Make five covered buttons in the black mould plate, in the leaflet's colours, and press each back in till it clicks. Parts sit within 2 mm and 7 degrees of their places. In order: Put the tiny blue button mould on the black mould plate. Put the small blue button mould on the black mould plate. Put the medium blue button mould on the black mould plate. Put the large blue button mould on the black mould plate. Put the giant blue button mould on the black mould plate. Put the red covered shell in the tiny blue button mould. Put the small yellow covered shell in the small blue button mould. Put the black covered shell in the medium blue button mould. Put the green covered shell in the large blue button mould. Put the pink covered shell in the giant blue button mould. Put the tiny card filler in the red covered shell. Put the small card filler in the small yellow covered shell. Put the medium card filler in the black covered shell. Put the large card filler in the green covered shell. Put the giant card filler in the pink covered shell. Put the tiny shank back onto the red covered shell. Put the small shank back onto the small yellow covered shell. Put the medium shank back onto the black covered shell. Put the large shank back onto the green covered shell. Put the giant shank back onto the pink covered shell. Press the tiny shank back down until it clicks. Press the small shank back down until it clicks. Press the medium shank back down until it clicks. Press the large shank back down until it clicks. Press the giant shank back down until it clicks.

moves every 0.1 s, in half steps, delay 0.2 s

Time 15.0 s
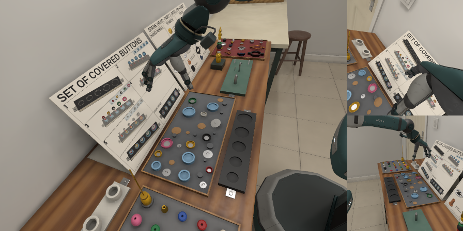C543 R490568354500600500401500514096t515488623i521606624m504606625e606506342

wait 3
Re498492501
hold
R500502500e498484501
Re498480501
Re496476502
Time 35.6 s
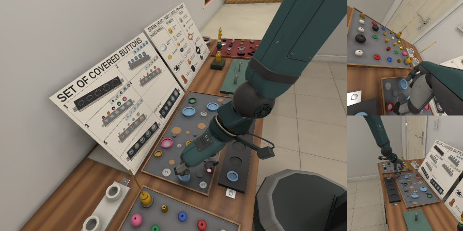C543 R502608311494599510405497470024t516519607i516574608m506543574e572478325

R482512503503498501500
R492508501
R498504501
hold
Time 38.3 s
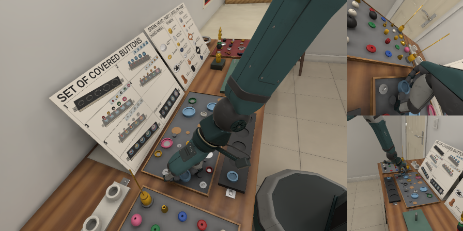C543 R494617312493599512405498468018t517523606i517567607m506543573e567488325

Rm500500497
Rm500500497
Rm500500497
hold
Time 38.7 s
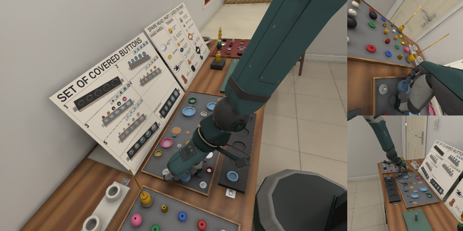C543 R494617312493599512405498468016t517524606i517567607m506543569e567488325

R500494500
R500488500
R503476501
R508468503
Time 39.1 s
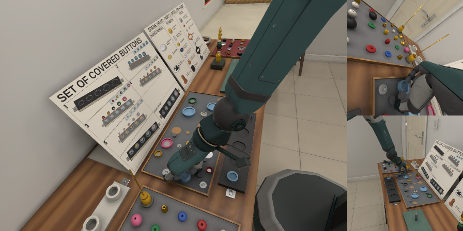C543 R494616312493599512405498468016t517524606i517567607m506543566e567488325

R522464506
R541468509
R560478514500502500500
R575490519
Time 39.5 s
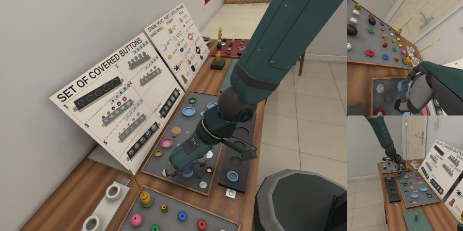C543 R498610313493599512405497468016t517524606i517567607m506543566e570482325

R586498520499502498500
R592500522499502498500
R585500521
R574502517
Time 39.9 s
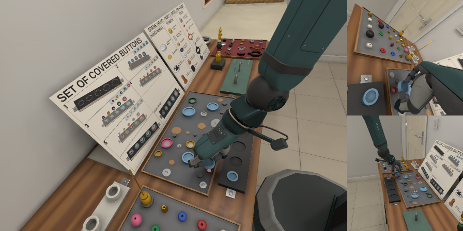C543 R514607316493599512405497469016t517524606i517567607m506543566e574474327

R559504512499502498500
R546506511
R530510509
R518514506
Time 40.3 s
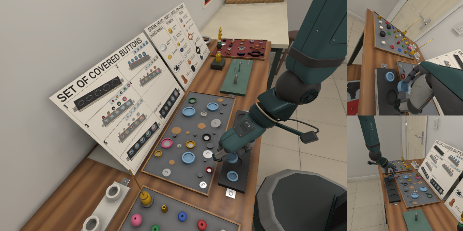C543 R528608319494599512404497471016t517524606i517567607m506543566e577470328

R508510503
R503506501
hold
hold
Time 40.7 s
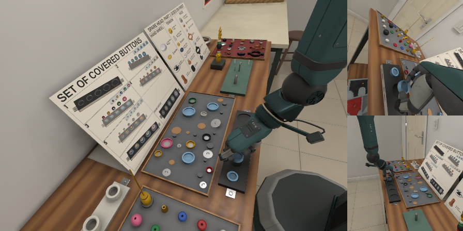C543 R532610320494599512404498471016t517524606i517567607m506543566e576471328

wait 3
R501504502501498502500
R501510502502498504500
R501516502502496506500
R499518503503496507500
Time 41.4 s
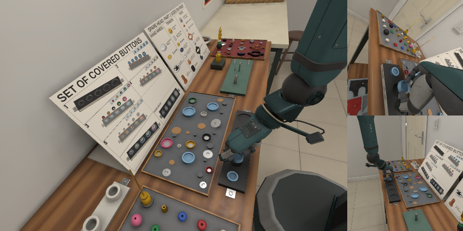C543 R532610320493599512404497470016t517524606i517567607m506543566e576472328

R501518502503496507500
R500516500502496506500
R500512500502498504500
R500508500502498504500
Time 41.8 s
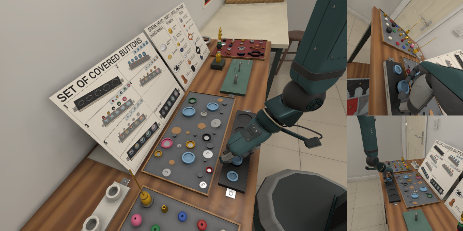C543 R532614321489598514406494468016t517524606i517567607m506543566e573476328

hold
Rt500501500m500501500
Ri500499500m500501500
Rt500499500i500501500m500499500
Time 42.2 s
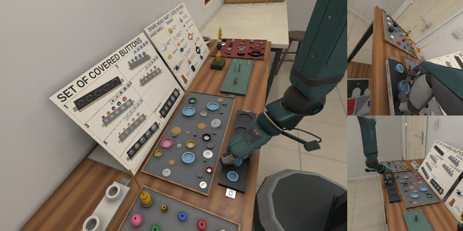C543 R532616321486598515406492466016t517524606i517567607m506543566e572478327

Rt500496501i500503500m500499500
Ri500503500
Rt499497500
hold
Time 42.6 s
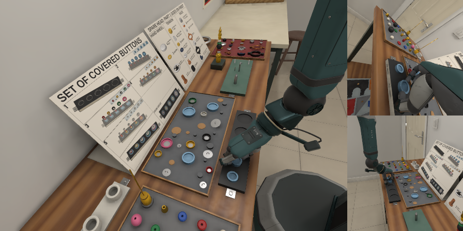C543 R532616321486598515406492466018t517523606i517569607m506543566e572478327

Rt500498500
Rt500498500
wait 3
R502492499
R500482500
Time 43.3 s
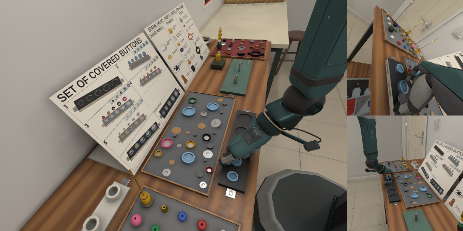C543 R532616321486598515406492466022t516520606i517571607m506543566e572478327

R492468501498502501500t500501500i499502500m500500503
R477462503496508500500t500497500i499506500m500500505
R457468507490514496500m500500506
R437478511486520493500
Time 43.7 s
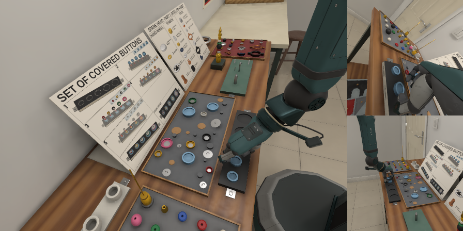C543 R531611321486598514406491467023t516520606i517572607m506543568e574475328

R418490512484526492500m500501503
R410496514482528492500
R417500513482528494500
R427500513485524495500
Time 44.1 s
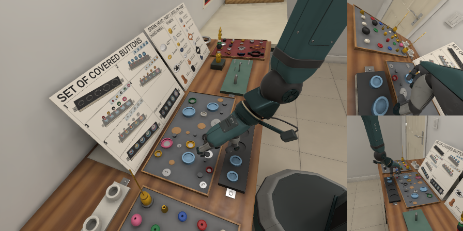C543 R517608323493600506402494483028t517517607i516577608m506543573e575472330

R442502511488518496500
R454506508490514498500
R468510507493510499500
R480512504496506500500
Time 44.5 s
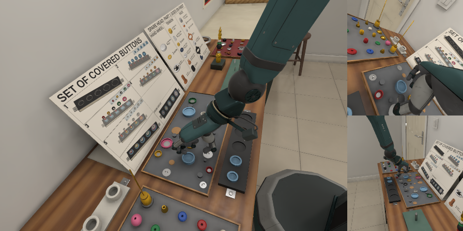C543 R502608324497600496400497500029t517517607i516577607m506544574e572477332

R490510502
R496506502500502500500
hold
R501500502500500500500
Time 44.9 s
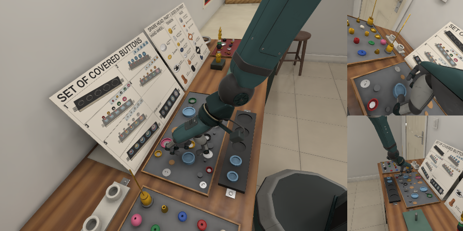C543 R499610325497600493400498504029t517517607i516577607m506544574e570481333

R502500499
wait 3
R501508502
R501514502
R501520502
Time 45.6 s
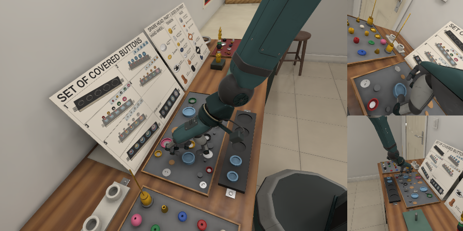C543 R499610325498600493400498504029t517517607i516577607m506544574e570481333

R501522502
R501522502
R500516500
R500508500
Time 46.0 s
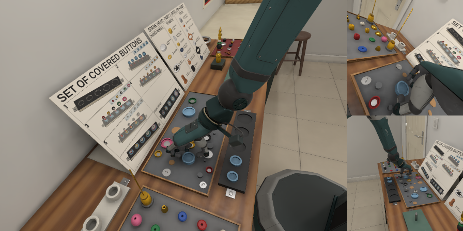C543 R499614325498600493400498504029t517517607i516577607m506544574e568484333

R500504500
hold
Rt500505500i500495500
hold
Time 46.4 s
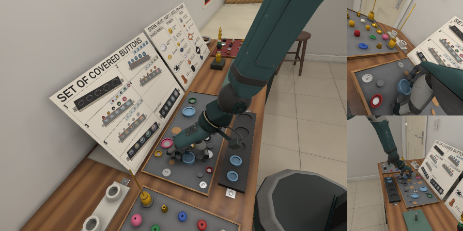C543 R499617325497600493400498504029t517517607i516577607m506544574e567486333

Ri500495500
Rt500502500i500495500
Rt500498500i500499500
Rt500500499i500498499m500500499
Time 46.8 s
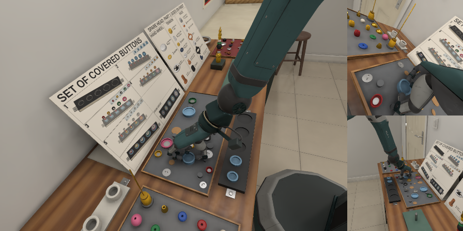C543 R499617325497600493400498504022t516521607i517572608m506544574e567486333

Rm500500497
Rt500504499i500497499
Rm500500497
Rm500500497
Rm500500497
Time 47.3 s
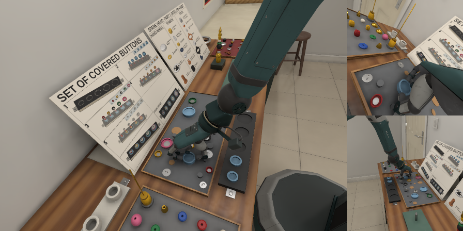C543 R499617325497600493400498504022t516521606i517571607m506544572e567486333

R500496500m500500497
R500490500
R503482501
R505472502
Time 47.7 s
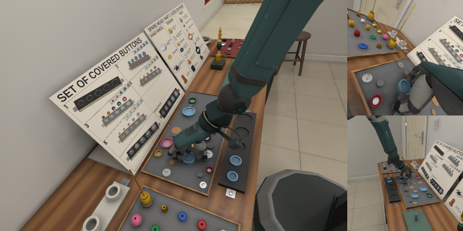C543 R499616325497600493400498504021t516522606i517571608m506544568e567486333

R517464504
R534466508500502500500
R555474512
R572486516500504500500
